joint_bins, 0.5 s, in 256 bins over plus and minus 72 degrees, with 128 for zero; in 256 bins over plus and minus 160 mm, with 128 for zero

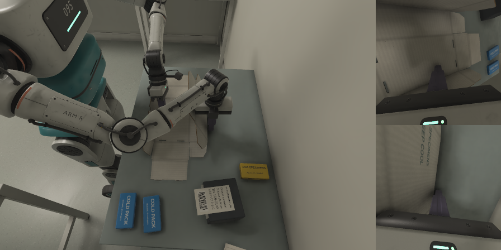R joints 59 10 -61 62 51 -91 -47, 561 -87 23, 5 0 -100, 100 -1 5, 0. L joints 65 25 -99 108 -124 52 -91, 364 -61 17, 10 -47 -88, -4 -88 47, 0. Torso joints 406. Base. Camera 474 -518 703, -1 54 -84, 100 3 0

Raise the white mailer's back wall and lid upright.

125 129 127 131 127 129 129 1 128 128 128 128 128 128 128 0 128 128 128 128
